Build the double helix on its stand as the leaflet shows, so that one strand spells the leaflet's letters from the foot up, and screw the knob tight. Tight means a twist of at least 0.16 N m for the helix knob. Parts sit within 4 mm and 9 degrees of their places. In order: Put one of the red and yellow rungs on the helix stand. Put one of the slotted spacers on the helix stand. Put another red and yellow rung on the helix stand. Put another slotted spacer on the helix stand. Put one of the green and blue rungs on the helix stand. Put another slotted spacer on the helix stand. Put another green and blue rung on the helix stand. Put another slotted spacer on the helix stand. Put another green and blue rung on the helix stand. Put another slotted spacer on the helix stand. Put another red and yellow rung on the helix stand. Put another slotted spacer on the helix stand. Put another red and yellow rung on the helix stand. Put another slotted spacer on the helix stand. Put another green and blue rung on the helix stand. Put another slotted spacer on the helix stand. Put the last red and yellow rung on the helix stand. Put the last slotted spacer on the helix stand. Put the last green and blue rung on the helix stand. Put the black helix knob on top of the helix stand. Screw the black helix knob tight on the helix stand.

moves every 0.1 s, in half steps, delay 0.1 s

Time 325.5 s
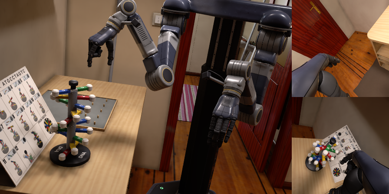C521 R467580548500600499424499435050t515502625i515591626m506544574r490540566l478539559e528589555 L574614489500600500541500591096t515512623i521394624m504394625r487393622l472396602e624616554

hold
hold
hold
hold
hold
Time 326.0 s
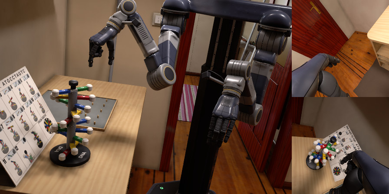C521 R467580549500600500424500435050t515502625i515591626m506544574r490540566l478539559e528589554 L574614489500600500541500591096t515512623i521394624m504394625r487393622l472396602e624616554

hold
hold
hold
hold
hold
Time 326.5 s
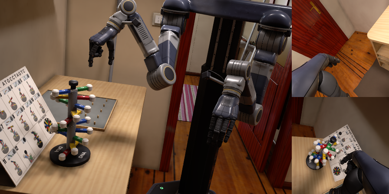C521 R467580549500600500424500435050t515502625i515591626m506544574r490540566l478539559e528589554 L574614489500600500541500591096t515512623i521394624m504394625r487393622l472396602e624616554

done
